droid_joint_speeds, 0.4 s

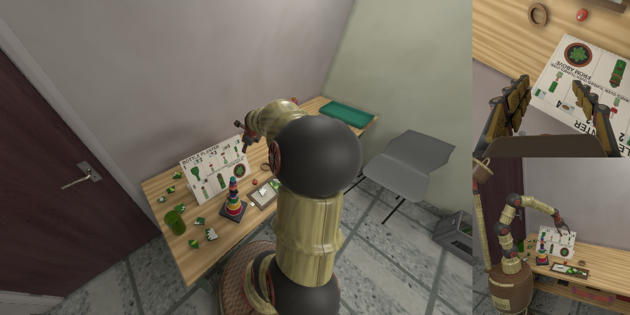R joints 36 -12 32 101 -1 29 126, 506 -345 327, 40 -30 -86, -23 88 -41, 72. Torso joints 176. Base. Camera 37 136 891, 54 -46 -70, -64 -77 0

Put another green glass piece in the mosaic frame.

[-0.44, 0.16, -0.06, -0.19, 0.00, 0.07, 0.06, 0.46, 0.000, 0.000, 0.000, 0.000]
